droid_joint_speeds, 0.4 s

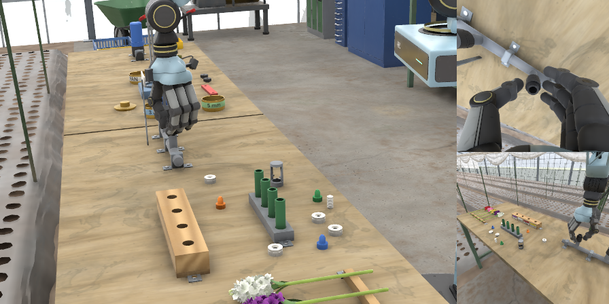R joints 12 48 14 97 -18 37 -122, 760 -26 103, 0 -1 -100, -69 72 -1, 37, tips 0 -31 176, 30 28 178, 0 30 178, -30 28 178. Torso joints 576. Camera 567 1678 604, 3 -94 -33, -100 -1 -5

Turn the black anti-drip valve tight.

[0.28, 0.08, 0.39, 0.00, -0.45, 0.10, -1.25, 0.83, 0.000, 0.014, 0.000, 0.000, -0.011, 0.000, 0.000, -0.016, 0.000, 0.000, -0.011, 0.000, 0.000]
